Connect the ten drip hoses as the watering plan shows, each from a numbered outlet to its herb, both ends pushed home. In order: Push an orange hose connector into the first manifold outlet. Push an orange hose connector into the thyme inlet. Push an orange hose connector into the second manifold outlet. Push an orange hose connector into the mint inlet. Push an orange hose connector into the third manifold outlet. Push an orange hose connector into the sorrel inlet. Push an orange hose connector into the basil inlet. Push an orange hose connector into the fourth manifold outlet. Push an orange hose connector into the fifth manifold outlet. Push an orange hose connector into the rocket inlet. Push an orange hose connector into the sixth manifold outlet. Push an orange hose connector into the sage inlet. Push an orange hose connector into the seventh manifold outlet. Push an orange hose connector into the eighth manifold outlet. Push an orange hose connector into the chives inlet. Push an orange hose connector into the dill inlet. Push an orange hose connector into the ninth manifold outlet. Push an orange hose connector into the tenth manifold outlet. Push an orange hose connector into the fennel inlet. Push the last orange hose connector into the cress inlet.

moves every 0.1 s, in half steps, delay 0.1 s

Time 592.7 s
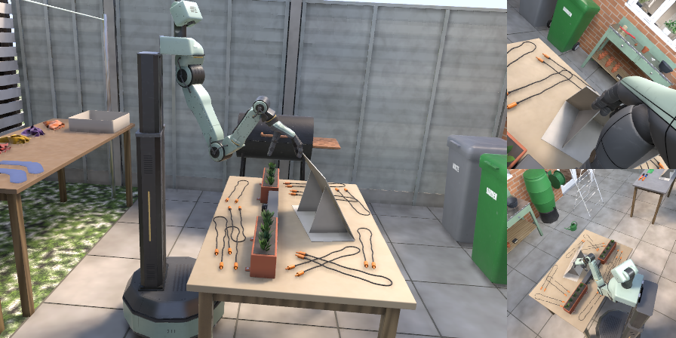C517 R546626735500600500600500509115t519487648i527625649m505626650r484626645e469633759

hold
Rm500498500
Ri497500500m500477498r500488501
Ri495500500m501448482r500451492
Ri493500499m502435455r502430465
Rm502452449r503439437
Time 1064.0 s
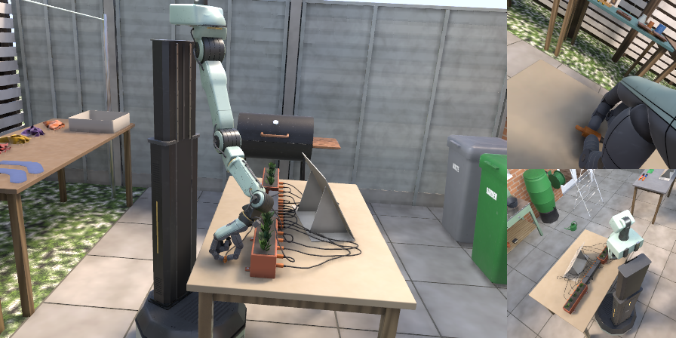C517 R485698599499599485400500507001t522542628i526569631m508554576r487552567e480601676

R500504500
hold
hold
Rt502506498i501494497
Rt501502499i500498499
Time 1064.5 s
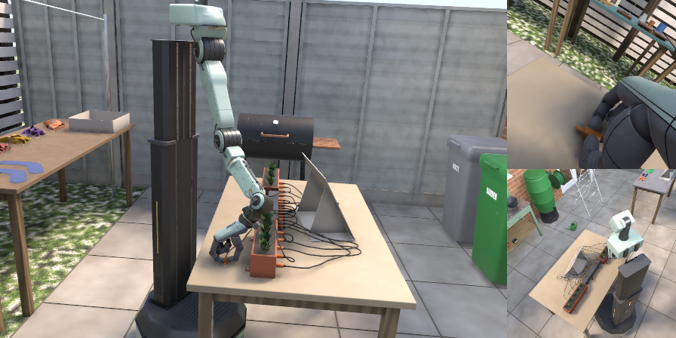C517 R485699599499599485400500507001t522542628i526568631m508554576r487552567e481600675

Rt500499500i500501500
hold
Rt500499500i500501500
Rt500499500i500501500
Rt500497500i500503500
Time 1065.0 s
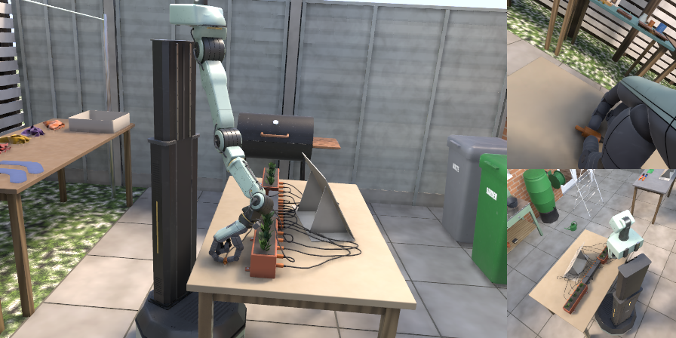C517 R485699599499599485400500507003t522540628i526570631m508554576r487552567e481600675

Rt500492500i499509499m500499504r500498503
Rt500490500i498511499m500498508r500497507
Rt500493501i498508500m500498509r500497508
Rt500499501i498503501m500499509r500498508
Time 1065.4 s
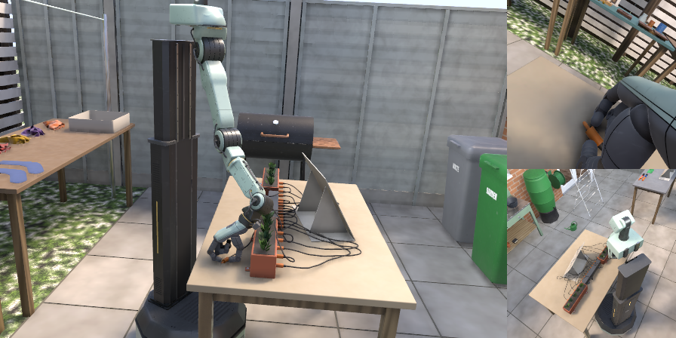C517 R485699599499599485400500507015t522532628i524580630m508553581r487550572e481600675

Rm500500506r500499506
R500498500
R500486507m500501502
R501474516m500500501
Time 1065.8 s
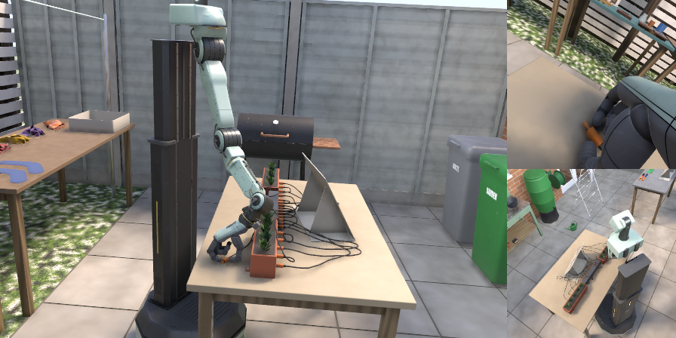C517 R485698599499599485400500507016t522532629i523581631m508552588r487548579e481600675

R503470520m500500501
R503472520500502500500
R500472519
R501474516
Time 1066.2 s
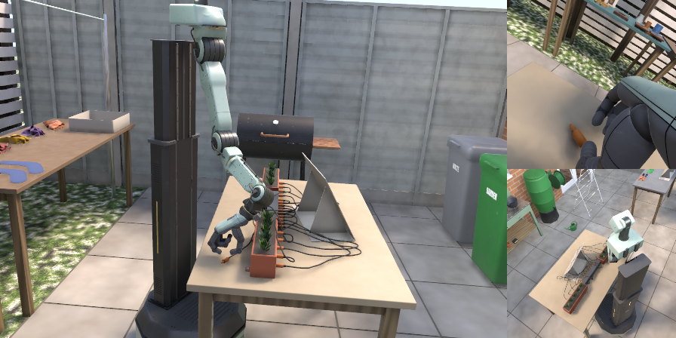C517 R485692603499599485400500508015t522532629i523581631m508552589r487548579e477604683

R502484511
hold
hold
R500500500
R499502498t500501500i500498500
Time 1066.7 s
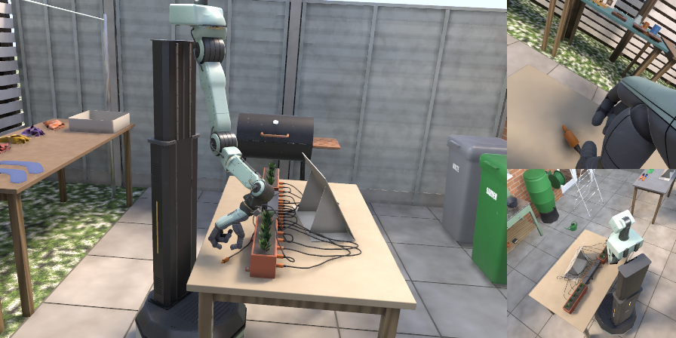C517 R486689605499599485400500508015t522532629i523581631m508552589r487548579e476606686

R501512494501508497500i500498499
R503522489501514494500t501504499i501495498m500500498r500500499
R502526485503516493500t500501500i500499500m500501500r500500501
R502526485504516495500t500502499i500497499m500500499r500500499
